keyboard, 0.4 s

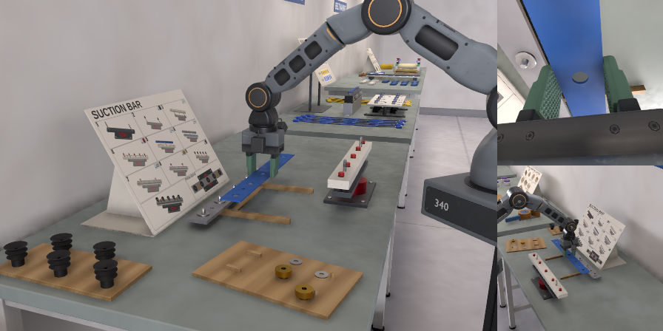R 36 331 1153, 0 100 0, 94 0 -34, 48. Base. Camera 416, 0 27 96, 100 0 0

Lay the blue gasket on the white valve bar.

> d64 r51 w16 x10
